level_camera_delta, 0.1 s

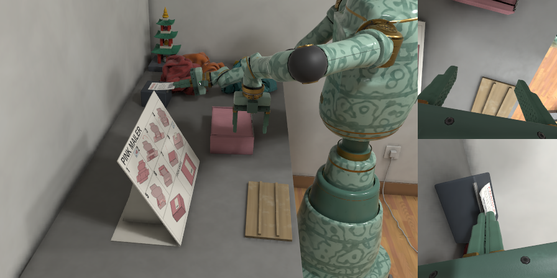R -128 771 1783, -98 20 4, -20 -98 2, 0. L 144 697 1267, -1 100 0, 100 1 -3, 84. Base. Camera 1659, 1 50 86, 100 -2 0

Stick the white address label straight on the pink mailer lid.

R501500500500500500500 L500500500500500500500 B500500500
